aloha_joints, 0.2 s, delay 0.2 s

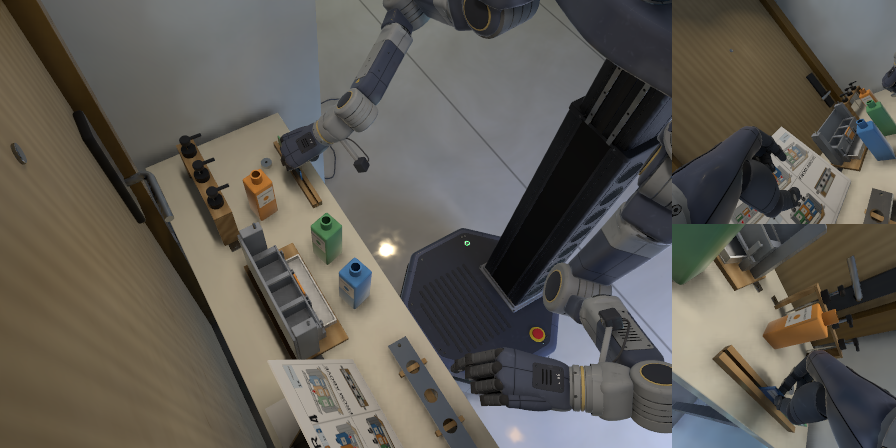R joints 85 53 -116 107 4 -65 40, 436 -353 45, 0 -42 -91, 100 0 0, 0, tips 15 41 124, 16 54 125, 7 44 68, -10 40 60, -21 40 55. L joints 20 18 29 112 67 -104 -54, 438 264 254, 44 -37 -82, -63 53 -57, 26, tips 15 -19 124, 15 -75 125, 6 -43 74, -10 -41 66, -21 -39 60. Torso joints 629. Base. Camera 707 345 1058, -23 -44 -87, -87 49 -1
[0.349, 0.319, 0.500, 1.962, 1.172, -1.818, -0.946, 0.27, 0.015, -0.019, 0.124, 0.015, -0.075, 0.125, 0.006, -0.043, 0.074, -0.010, -0.041, 0.066, -0.021, -0.039, 0.060, 1.491, 0.931, -2.032, 1.859, 0.063, -1.126, 0.692, 0.00, 0.015, 0.041, 0.124, 0.016, 0.054, 0.125, 0.007, 0.044, 0.068, -0.010, 0.040, 0.060, -0.021, 0.040, 0.055, 0.629, 0.000, 0.000, 0.000]

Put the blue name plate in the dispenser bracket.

[0.349, 0.318, 0.500, 1.959, 1.171, -1.816, -0.949, 0.27, 0.015, -0.018, 0.124, 0.014, -0.076, 0.125, 0.006, -0.043, 0.075, -0.010, -0.041, 0.066, -0.021, -0.039, 0.060, 1.428, 0.953, -1.970, 1.902, 0.112, -1.207, 0.686, 0.00, 0.017, 0.060, 0.116, 0.020, 0.036, 0.116, 0.007, 0.044, 0.064, -0.010, 0.041, 0.057, -0.021, 0.041, 0.052, 0.630, 0.000, 0.000, 0.000]
